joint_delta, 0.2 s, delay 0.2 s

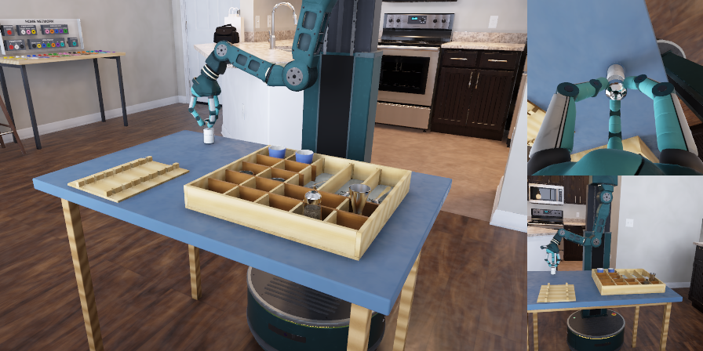R joints 87 5 105 16 -73 156, 129 -384 77, 0 0 -100, -45 89 0, 28, tips 0 -21 153, 21 12 152, -19 11 152. Torso joints 695. Base. Camera 1242 458 415, -81 -45 -36, -49 87 1

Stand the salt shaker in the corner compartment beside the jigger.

R455488586506410496485t500509496i489493495m513493494
